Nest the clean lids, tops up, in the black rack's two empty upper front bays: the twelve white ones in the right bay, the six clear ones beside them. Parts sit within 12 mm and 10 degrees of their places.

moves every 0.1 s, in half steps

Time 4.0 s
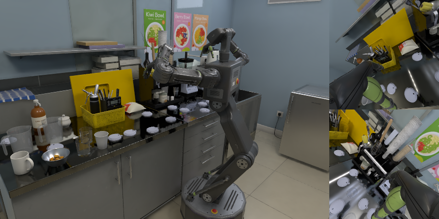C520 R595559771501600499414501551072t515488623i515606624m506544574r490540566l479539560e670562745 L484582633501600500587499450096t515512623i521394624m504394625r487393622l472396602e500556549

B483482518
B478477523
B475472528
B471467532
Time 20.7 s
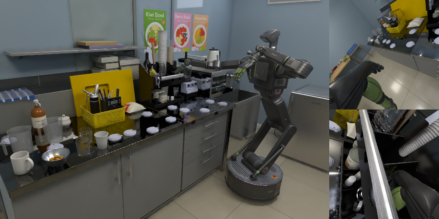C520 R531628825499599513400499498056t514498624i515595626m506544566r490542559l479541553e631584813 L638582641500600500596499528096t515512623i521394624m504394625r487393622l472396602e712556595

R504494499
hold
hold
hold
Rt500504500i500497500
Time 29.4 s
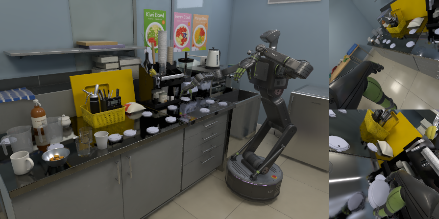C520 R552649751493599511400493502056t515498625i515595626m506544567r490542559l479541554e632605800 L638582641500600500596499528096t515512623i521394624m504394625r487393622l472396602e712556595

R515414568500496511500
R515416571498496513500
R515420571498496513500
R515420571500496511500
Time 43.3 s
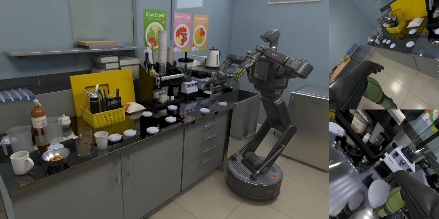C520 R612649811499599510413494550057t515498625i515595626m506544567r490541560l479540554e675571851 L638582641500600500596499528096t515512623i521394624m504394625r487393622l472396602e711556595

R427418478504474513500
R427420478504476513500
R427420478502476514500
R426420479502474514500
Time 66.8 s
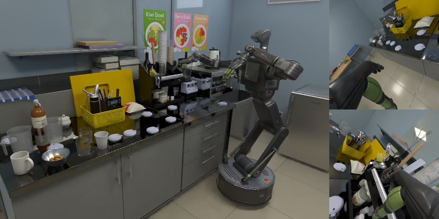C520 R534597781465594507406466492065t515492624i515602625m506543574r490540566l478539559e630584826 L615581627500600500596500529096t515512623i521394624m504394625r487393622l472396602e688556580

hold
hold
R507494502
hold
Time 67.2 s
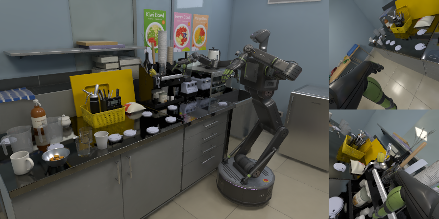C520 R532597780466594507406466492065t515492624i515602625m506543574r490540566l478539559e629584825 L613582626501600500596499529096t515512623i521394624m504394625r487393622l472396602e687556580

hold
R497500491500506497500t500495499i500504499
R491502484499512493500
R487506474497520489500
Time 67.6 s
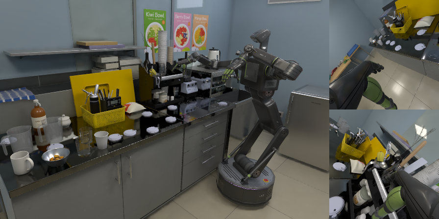C520 R532598779468594508405468496070t515489623i515603624m506543574r490540566l478539559e626586823 L613582626500600500596500529096t515512623i521394624m504394625r487393622l472396602e687556580

R484508468496528484500
R483510464495532483500
R484512466496532482500
R485514467496532482500
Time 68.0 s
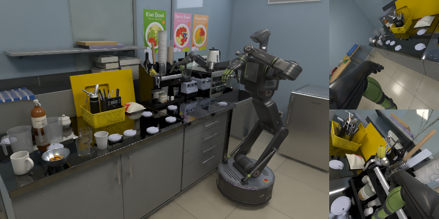C520 R528601772483598510404481519071t515488623i515604624m506543574r490540566l478539559e614589810 L613582626501600500596499529096t515512623i521394624m504394625r487393622l472396602e687556580

R485516470496532482500
R487518474496532482500 L503498500
R488524476495532483500
R485538473498526486500
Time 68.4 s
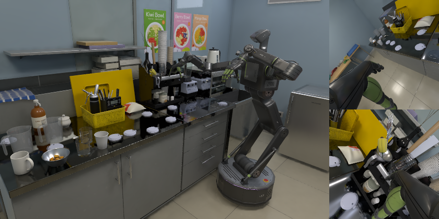C520 R525605766499600509409495542071t515488623i515604624m506543574r490540566l478539559e605588795 L613582626500600500596499529096t515512623i521394624m504394625r487393622l472396602e687556580

R484556468499518490500
R487580471
R491600481
R496608493e511544495
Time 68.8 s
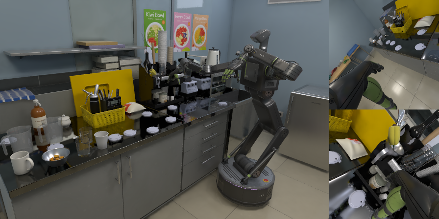C520 R522622760505600509413500549071t515488623i515604624m506543574r490540566l478539559e603594787 L613582626500600500596499529096t515512623i521394624m504394625r487393622l472396602e687556580

R500610497e514542498
R503610500e514542495
R503610500e513540490
R501608501500502500500
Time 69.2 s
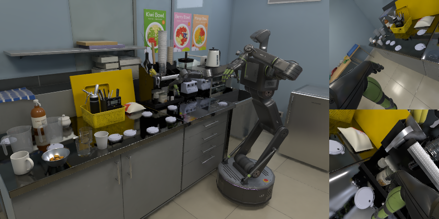C520 R522647760504600508413500549071t515488623i515604624m506543574r490540566l478539559e606603787 L613582626500600500596500529096t515512623i521394624m504394625r487393622l472396602e687556580

R501600501
R503576500
R503548500
R501522501
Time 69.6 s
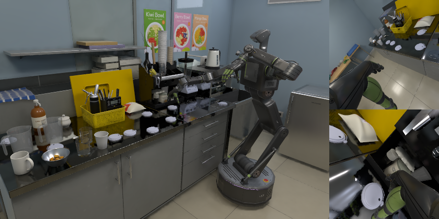C520 R522664760505600508413500550071t515488623i515604624m506543574r490540566l478539559e608609783 L613582626501600500596499529096t515512623i521394624m504394625r487393622l472396602e687556580

hold
hold
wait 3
R500496500
hold
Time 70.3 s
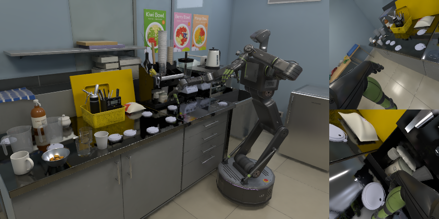C520 R522665760505600508413500550071t515488623i515604624m506543574r490540566l478539559e608609783 L613582626500600500596499529096t515512623i521394624m504394625r487393622l472396602e687556580

hold
hold
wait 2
R503512500499498501500
R503526500
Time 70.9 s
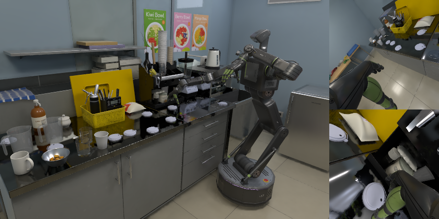C520 R522667760504600508413500549071t515488623i515604624m506543574r490540566l478539559e608610783 L613582626500600500596499529096t515512623i521394624m504394625r487393622l472396602e687556580

R503538500500498500500
R503542500
R501536501501498501500
R501526501
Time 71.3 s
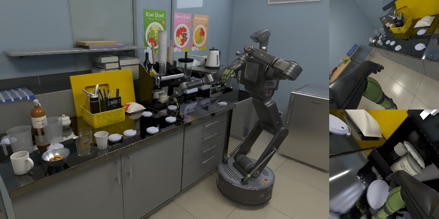C520 R522675760504600508412499548071t515488623i515604624m506543574r490540566l478539559e609612780 L613582626500600500596499529096t515512623i521394624m504394625r487393622l472396602e687556580

R503512500
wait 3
Rt501500500
hold
hold
R501496501t501505502i501498501
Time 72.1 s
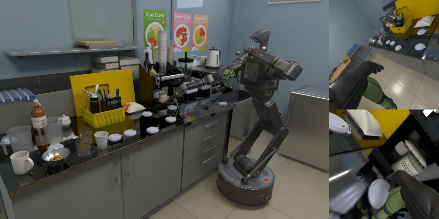C520 R522676760504600508412499548071t515488623i515604624m506543574r490540566l478539559e609613780 L613582626500600500596499529096t515512623i521394624m504394625r487393622l472396602e687556580

R501494501t500517502i500488501
hold
Rt500510500i500491500
Rt500502501i500498501m500500499r500500499
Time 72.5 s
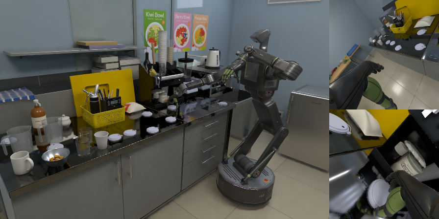C520 R522676760504600508412499548057t515498624i515596625m506543574r490540566l478539559e609613780 L613582626500600500596499529096t515512623i521394624m504394625r487393622l472396602e687556580

Rt500503501i500496502m500500497r500500497l501500497
Rt500507501i500492501
Rm500500497r500500497
R503492500m500500497r500500497l500501498
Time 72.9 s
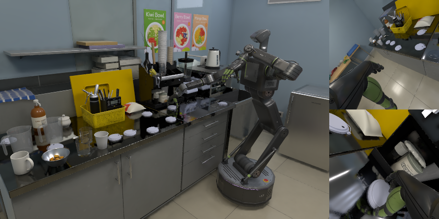C520 R522676760504600508412499548056t515498624i515595625m506544570r490540562l479539556e609613780 L613582626500600500596499529096t515512623i521394624m504394625r487393622l472396602e687556580

R503482500m500500497l500501498
R504460502m500500497r500501498l500501498
R508432506t500508501
R515412513500496503500e501474548
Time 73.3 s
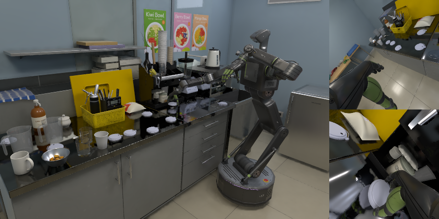C520 R523665760503600508412499548056t515498624i515595625m506544567r490541560l478540554e610611784 L613582626501600500596499529096t515512623i521394624m504394625r487393622l472396602e687556580

R523404522501492507500e509470565
R534406531503486509500
R544410538503482509500
R550414544503480511500
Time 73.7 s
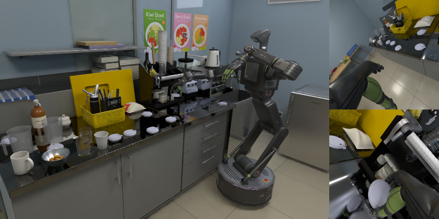C520 R530646767495599510408491538056t515498624i515595625m506544567r490541560l478540554e614605800 L613582626500600500596499529096t515512623i521394624m504394625r487393622l472396602e687556580

R551416548503478511500
R552418550503478511500
R554418548503478511500
R554420548503478511500
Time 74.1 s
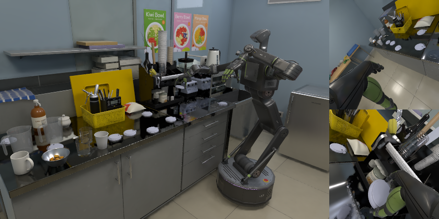C520 R541628778484598511404482522056t515498624i515595625m506544567r490541560l478540554e626596819 L613582626501600500596499529096t515512623i521394624m504394625r487393622l472396602e687556580

R552418547504478513500
R552418547504478513500
R552418547503478511500
R547418552503478511500
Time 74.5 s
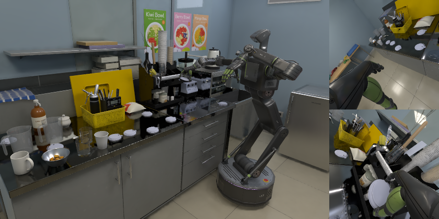C520 R551611788473596510404472505056t515498624i515595625m506544567r490541560l478540554e643577834 L613582626501600500596499529096t515512623i521394624m504394625r487393622l472396602e687556580

R537420559502476514500e594384530
R514430570503482506500e570416513
R482442580503492492500e521474502
R452456581502500482500
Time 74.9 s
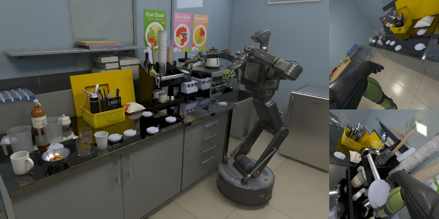C520 R551597804472596509404472495056t515498624i515595625m506544567r490541560l478540554e656560838 L614582626500600500596500529096t515512623i521394624m504394625r487393622l472396602e687556580

R434474579501504477500
R429486576502504479500e403606468
R431492573502504479500e393590447
R445492558503502483500
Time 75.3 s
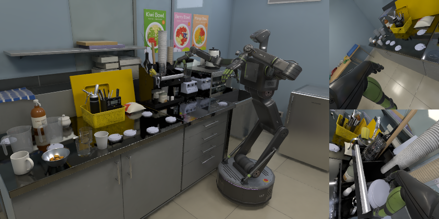C520 R536595821488599509401488497056t515498624i515595625m506544567r490541560l478540554e637578831 L613582626501600500596499529096t515512623i521394624m504394625r487393622l472396602e687556580

R462492536505502487500
R482492519504502493500
R496494507
hold
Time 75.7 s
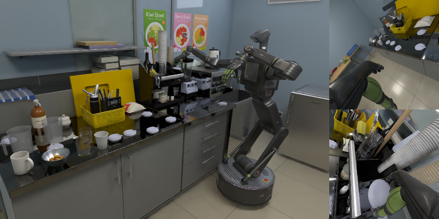C520 R532594824493599511400493498056t515498624i515595625m506544567r490541560l478540554e627581824 L613582626500600500596499529096t515512623i521394624m504394625r487393622l472396602e687556580

hold
hold
hold
R503496497
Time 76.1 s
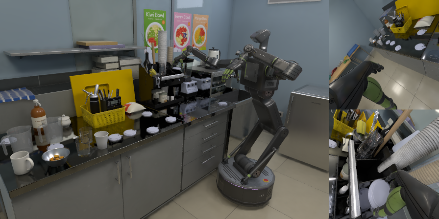C520 R532594824493599511400493498056t515498624i515595625m506544567r490541560l478540554e627581824 L613582626501600500596499529096t515512623i521394624m504394625r487393622l472396602e687556580

R504496496
hold
hold
hold
R501502499
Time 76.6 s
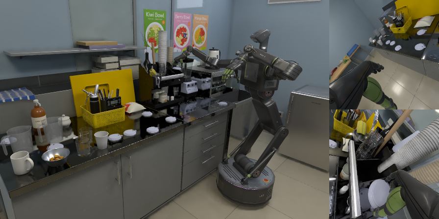C520 R532594824493599511400493498056t515498624i515595625m506544567r490541560l478540554e627581825 L613582626501600500596499529096t515512623i521394624m504394625r487393622l472396602e687556580

R499510501
R500518500
R500526497
R500532497
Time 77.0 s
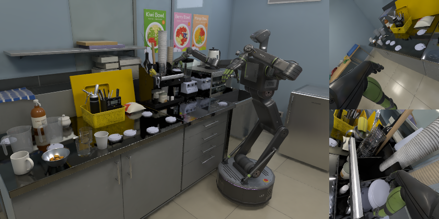C520 R531599824493599511400493498056t515498624i515595625m506544567r490541560l478540554e628582825 L613582626501600500596499529096t515512623i521394624m504394625r487393622l472396602e687556580

R501538499
R503550500499500499500
R503562500
R500566500499500499500
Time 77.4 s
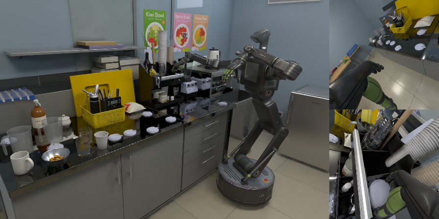C520 R531612824494599510400494498056t515498624i515595625m506544567r490541560l478540554e631585826 L613582626500600500596499529096t515512623i521394624m504394625r487393622l472396602e687556580

R500562500499500499500
R501548499
R503532497
R503514497
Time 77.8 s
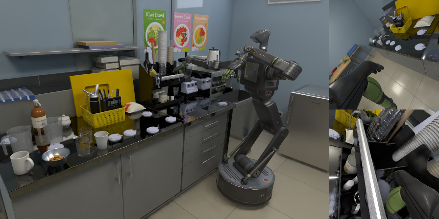C520 R531622825494599510400495498056t515498624i515595625m506544567r490541560l478540554e632587827 L613582626501600500596499529096t515512623i521394624m504394625r487393622l472396602e687556580

hold
hold
Rt500505501i501494501r500501499
Rt500502500i500498500r500500499
Rt500499500i500501500r500499500
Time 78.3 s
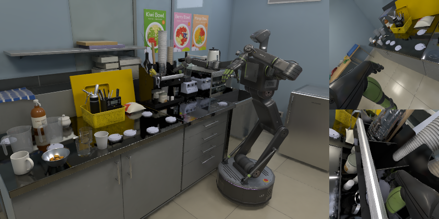C520 R531622825494599510400495498057t515497624i515595625m506544567r490541559l478540554e633587827 L613582626501600500596499529096t515512623i521394624m504394625r487393622l472396602e687556580

Rt500497500i500503500r500500501
Rt500495500i500505500
Ri500506500m500500503r500500502l500500502
R504496499i500503500m500500505r500499503l500500503
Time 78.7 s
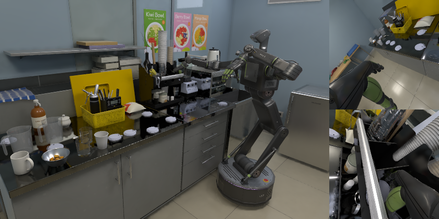C520 R531622825494599510400495498065t514492624i515600625m506544568r490541561l478540554e633587827 L613582626501600500596499529096t515512623i521394624m504394625r487393622l472396602e687556580

Rm500500506r500498503
Rr500499503
R501496499l500500502
R501492499m500500501r500500502
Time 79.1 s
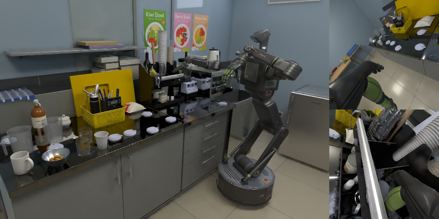C520 R531622825494599510400495498065t514492624i515601625m506543573r490539564l478540557e633587827 L613582626501600500596499529096t515512623i521394624m504394625r487393622l472396602e687556580

R504480499r500501501
R504462499r500501501l501499501
R503434500l501499501
R504410499499500499500
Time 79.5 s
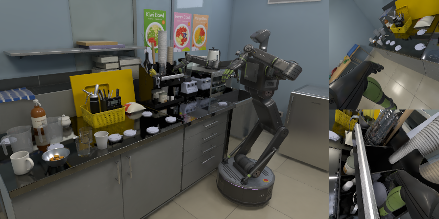C520 R531614825494599510400494498065t515492624i515601625m506543574r490540566l479540559e631586826 L613582626501600500596499529096t515512623i521394624m504394625r487393622l472396602e687556580

R509398492
R517402484500500503500
R541434464500498511500
R567470442499498520500e593458561
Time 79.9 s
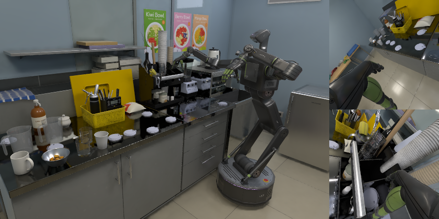C520 R534596821491599509400491497065t515492624i515601625m506543574r490540566l479539559e631581827 L613582626501600500596499529096t515512623i521394624m504394625r487393622l472396602e687556580

R581492426501496524500
R583502419498494524500
R580510416497494523500
R574512421495496518500
